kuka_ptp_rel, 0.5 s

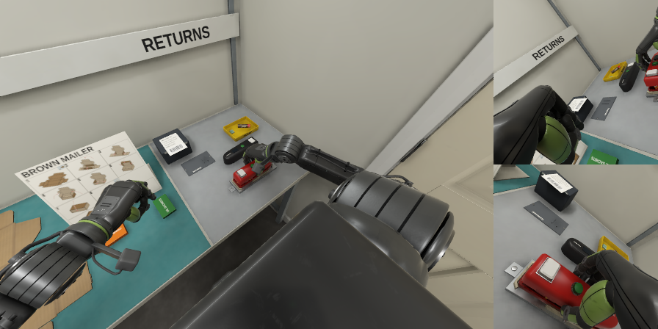R joints -16 51 4 129 35 -63 28, 387 -322 55, 8 4 -100, 100 4 8, 43, tips 16 17 124, 21 75 125, 4 75 125, -12 74 122, -28 72 109. L joints 45 45 -62 136 23 -52 44, 405 15 180, 34 -35 -88, -63 61 -48, 0, tips 21 -44 80, 17 -47 124, 6 -44 74, -10 -40 66, -22 -38 60. Torso joints 451. Base. Head -39 52. Camera 80 -48 594, 49 -39 -78, -62 -78 0

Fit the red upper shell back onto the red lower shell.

R: PTP_REL {A1 3.76, A2 0.68, A3 -3.12, A4 -2.45, A5 2.43, A6 -3.00, A7 -0.19}
R: GRIP(28.6)
